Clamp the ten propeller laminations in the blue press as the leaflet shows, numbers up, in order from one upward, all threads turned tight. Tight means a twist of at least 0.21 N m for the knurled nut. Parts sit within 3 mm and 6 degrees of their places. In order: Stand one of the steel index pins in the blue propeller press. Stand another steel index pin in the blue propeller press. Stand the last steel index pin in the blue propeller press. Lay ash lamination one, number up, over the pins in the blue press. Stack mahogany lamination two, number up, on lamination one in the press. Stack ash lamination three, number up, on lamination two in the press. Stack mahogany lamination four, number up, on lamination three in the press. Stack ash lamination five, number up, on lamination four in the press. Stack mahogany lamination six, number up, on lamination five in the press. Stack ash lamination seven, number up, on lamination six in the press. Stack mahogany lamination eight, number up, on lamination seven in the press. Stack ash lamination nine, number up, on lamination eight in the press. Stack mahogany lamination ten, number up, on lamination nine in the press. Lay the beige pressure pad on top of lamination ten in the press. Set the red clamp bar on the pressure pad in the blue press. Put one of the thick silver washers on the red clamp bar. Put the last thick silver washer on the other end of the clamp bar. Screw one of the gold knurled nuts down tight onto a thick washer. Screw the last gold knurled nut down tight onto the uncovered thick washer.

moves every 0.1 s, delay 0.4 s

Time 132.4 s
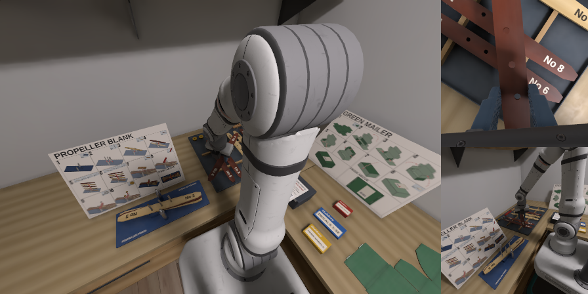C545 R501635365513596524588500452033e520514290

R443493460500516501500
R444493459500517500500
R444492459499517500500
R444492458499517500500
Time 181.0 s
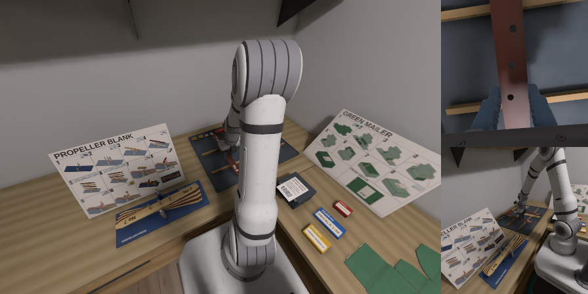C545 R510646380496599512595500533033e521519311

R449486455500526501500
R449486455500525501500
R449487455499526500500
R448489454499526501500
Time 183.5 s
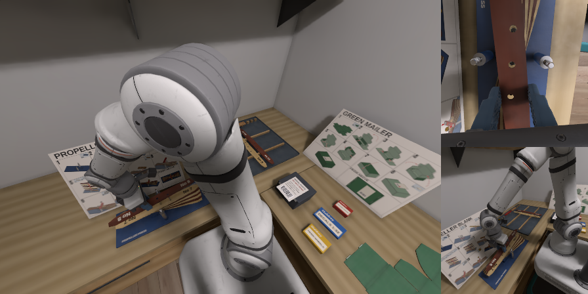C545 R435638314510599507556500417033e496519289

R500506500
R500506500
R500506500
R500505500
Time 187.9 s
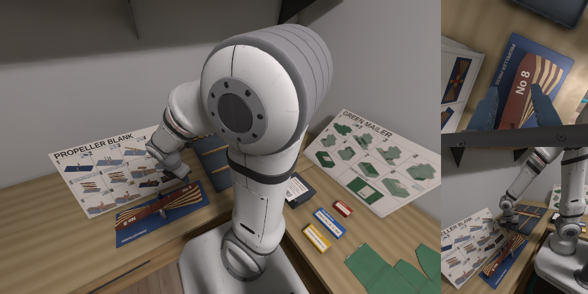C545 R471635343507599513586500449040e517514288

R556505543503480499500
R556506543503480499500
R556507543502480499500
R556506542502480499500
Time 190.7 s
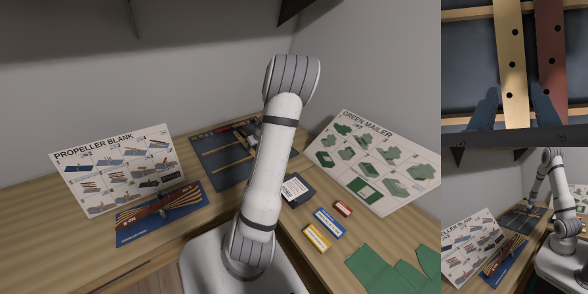C545 R551657403490597522590500544040e540530332

R500500500500500500460
hold
hold
hold
hold
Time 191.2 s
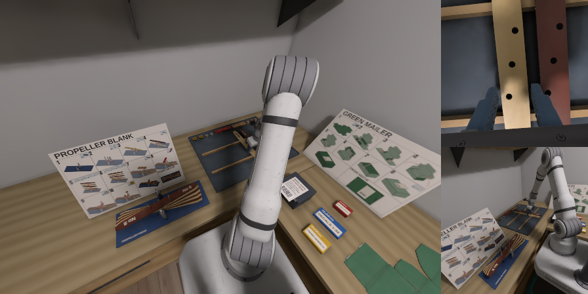C545 R551658403490597522590500544040e540530333

hold
R500491500
R498482498
R490472493500503500500
R480470486500507500500
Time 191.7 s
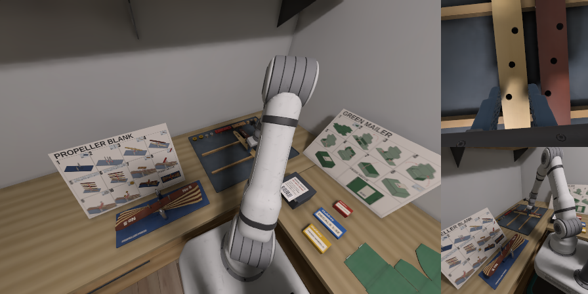C545 R551658403490597522590500544033e540530333

R465474476500512500500
R454481468500515500500
R447488464500517501500
R446491464499518501500
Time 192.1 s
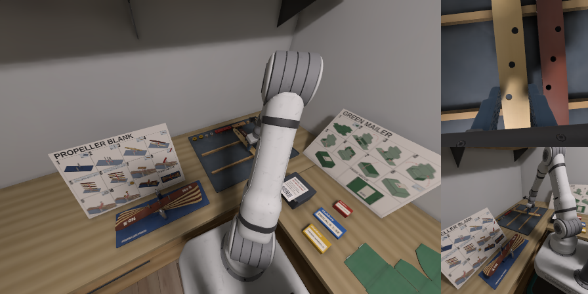C545 R547649401491597522592499540033e536525325

R446492463499519501500
R445491463500519500500
R445490463500519500500
R446490463500519501500
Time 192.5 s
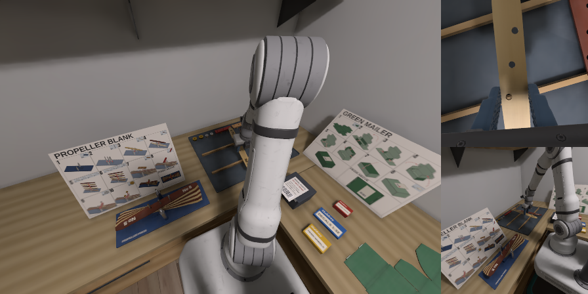C545 R525643386497597524599500516033e526518310

R447490463499518501500
R447490461499518501500
R447491461499518500500
R447492459500518500500
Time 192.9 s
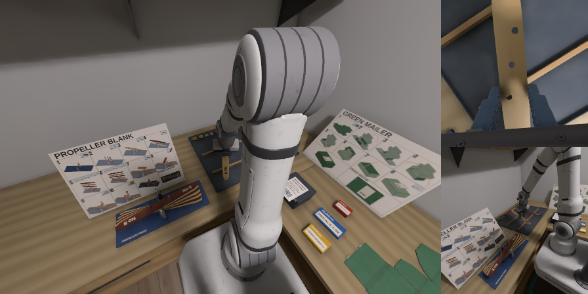C545 R506639373502597525600500492033e520515296

R448492458500518501500
R449493457500518501500
R449493457499518501500
R449493456499518500500
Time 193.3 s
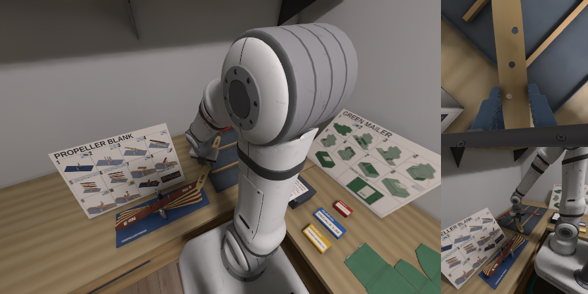C545 R482635355509597523594500465033e518514289

R449491455499518500500
R450490455499517501500
R450492455499517501500
R451495456499517501500
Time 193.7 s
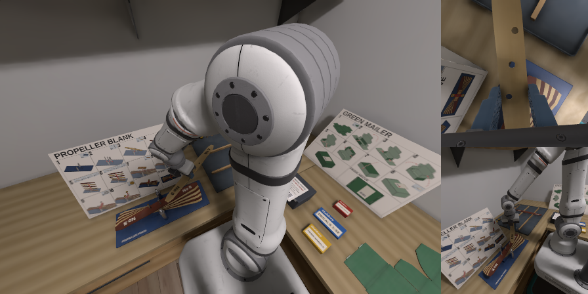C545 R465633340513597521584500446033e514515287

R457503461499515500500
R466512470499512500500
R480518482499507500500
R490520492
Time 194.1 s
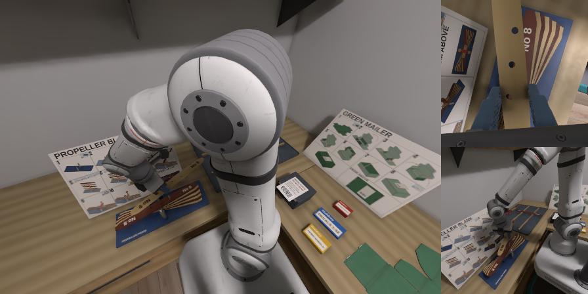C545 R445630322517597518569501428033e504516287

R497513498
hold
R500500500500501500500
hold
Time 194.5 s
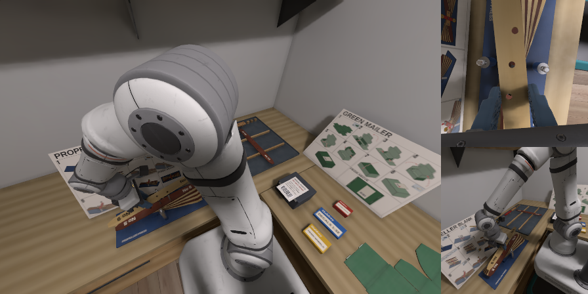C545 R436635314519597515561500420033e494519287

hold
R500501500
R501503500
R501505500
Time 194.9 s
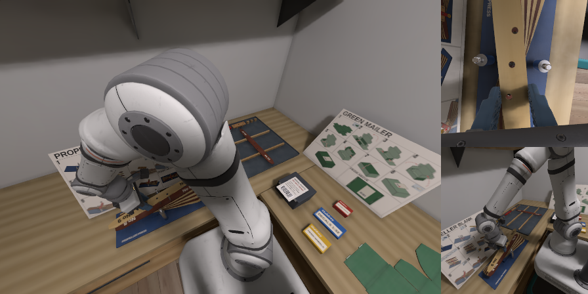C545 R435637314519597515560500420033e493519287

R500506500
R500506500
R500506500
R500505500
R500505500
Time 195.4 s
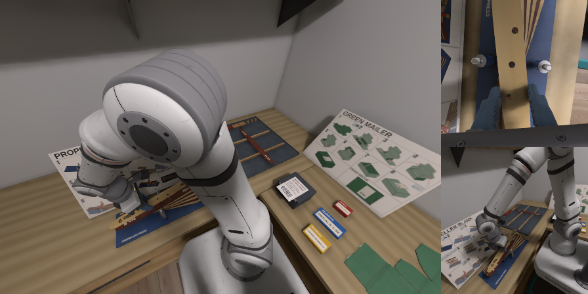C545 R436638314519597515560500420033e492520288

R500506500
R500506500
R500506500
R500505500
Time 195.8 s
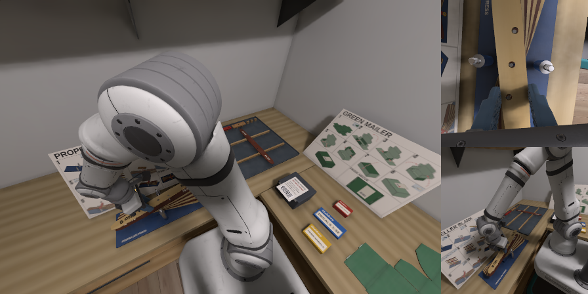C545 R435640314519597515560500420033e490520288

R500505500
R500505500
R500506500
R500506500
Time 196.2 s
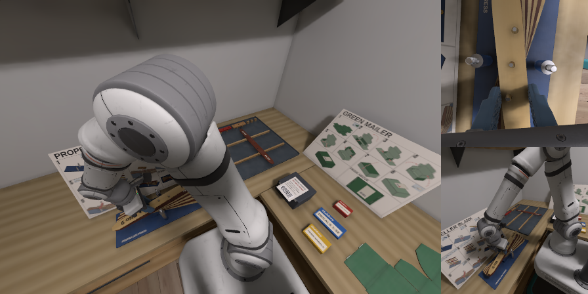C545 R436643314519597515560500420033e488521289

R500506500
R500505500
R500505500
R500505500
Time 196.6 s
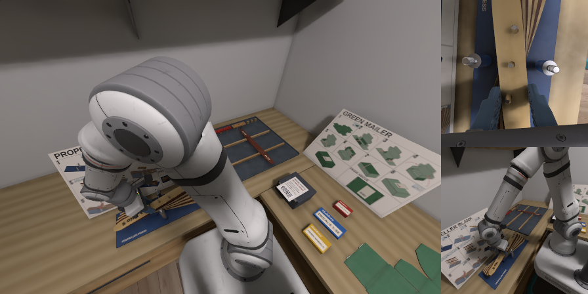C545 R435646314519597515560500420033e487522289

R500505500
hold
R500500500
hold
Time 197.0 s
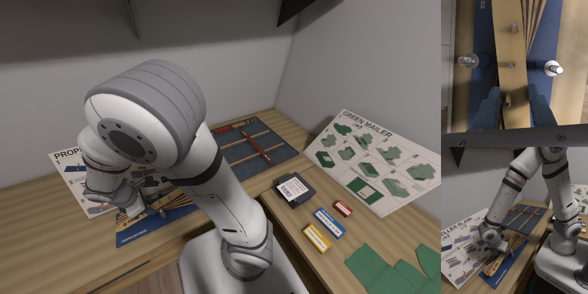C545 R435648314519597515560500420033e485522289

hold
hold
hold
hold
R501499500
